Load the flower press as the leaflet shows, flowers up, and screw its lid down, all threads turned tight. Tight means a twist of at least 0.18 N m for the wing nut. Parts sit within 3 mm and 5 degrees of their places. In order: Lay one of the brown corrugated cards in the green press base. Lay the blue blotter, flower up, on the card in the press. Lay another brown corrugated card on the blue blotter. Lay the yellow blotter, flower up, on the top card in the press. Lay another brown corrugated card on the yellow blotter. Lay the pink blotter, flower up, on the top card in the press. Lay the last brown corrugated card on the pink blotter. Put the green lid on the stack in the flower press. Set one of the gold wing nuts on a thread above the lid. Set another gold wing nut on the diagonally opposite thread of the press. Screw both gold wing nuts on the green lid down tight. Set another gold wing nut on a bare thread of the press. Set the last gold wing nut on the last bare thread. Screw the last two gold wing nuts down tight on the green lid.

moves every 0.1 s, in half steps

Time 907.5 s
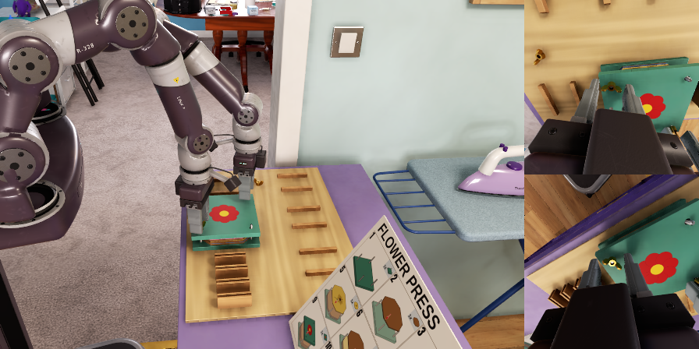C533 R469669453500600500509500600038e444547437 L495669487500600501496501400038e440568491

R498500500500478500500 L498498500500480500500
R498498500500570500500 L498498500500570500500
R498498500500612500500 L498498500500610500500
R498498500502620500500 L498498500500618500500
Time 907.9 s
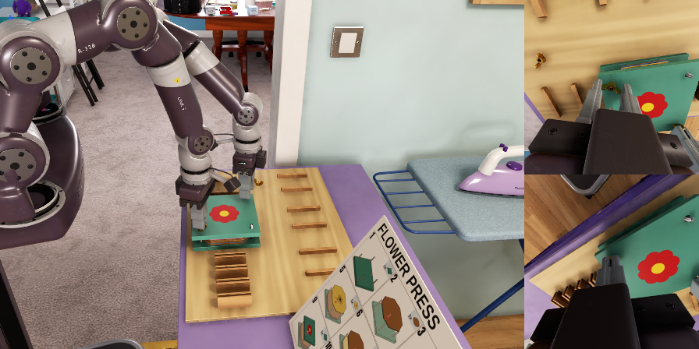C533 R469669453500600500535500594002e444548438 L495669487500600500469500405031e440568491

R498498498502620500500 L498498500500620500500
R498498498500620500500 L498498500500620500500
R496498498500618502500 L498498500500618500500
R496498498502618502500 L498498500502618498500
